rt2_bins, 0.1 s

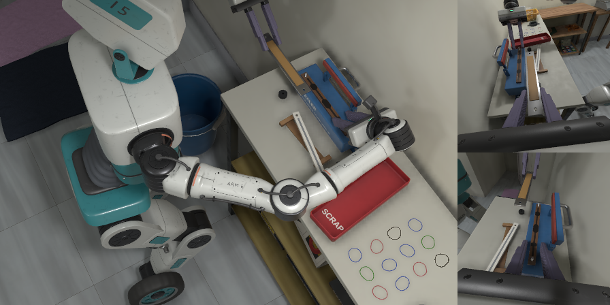R 568 -206 93, -10 70 -71, 99 14 0, 32. L 475 78 126, 10 -76 -64, -99 -13 0, 32. Base. Camera -55 -970 1620, 17 45 -88, 93 -37 -1

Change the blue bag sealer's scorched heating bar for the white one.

0 128 132 123 128 128 128 191 127 129 128 128 128 128 255 128 128 128
